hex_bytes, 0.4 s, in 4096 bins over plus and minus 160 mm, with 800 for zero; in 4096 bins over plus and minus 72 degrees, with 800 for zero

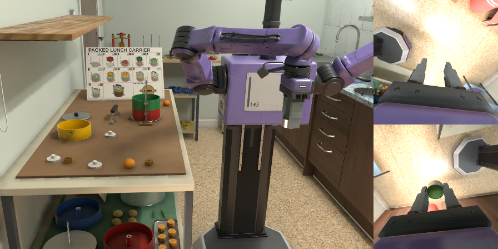R 292 305 926, 1 100 0, -10 0 100, 38. L 797 433 971, -1 100 1, 37 1 -93, 44. Base. Camera 536, 1 33 94, 100 -2 0

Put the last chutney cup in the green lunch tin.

8008008008008008009A880080080080080080086E8438007EB
